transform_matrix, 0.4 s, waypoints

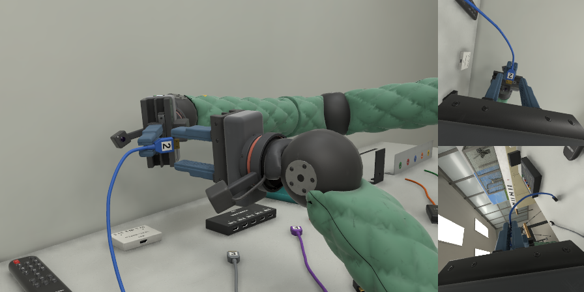R 913 -96 203, 17 98 -8, -8 -7 -99, 5. L 862 -57 205, 71 -71 -1, 8 6 99, 36. Camera 866 590 323, -8 -98 -17, -100 8 0
right matrix: 0.982 -0.077 0.170 0.913 -0.176 -0.067 0.982 -0.096 -0.064 -0.995 -0.079 0.203; gripper: 0.005
left matrix: 0.704 0.079 0.706 0.862 0.703 0.064 -0.708 -0.057 -0.102 0.995 -0.010 0.205; gripper: 0.036

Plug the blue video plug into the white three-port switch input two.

right matrix: 0.982 -0.076 0.170 0.914 -0.175 -0.066 0.982 -0.095 -0.063 -0.995 -0.078 0.203; gripper: 0.000
left matrix: 0.693 0.057 0.719 0.887 0.715 0.074 -0.695 -0.079 -0.093 0.996 0.011 0.204
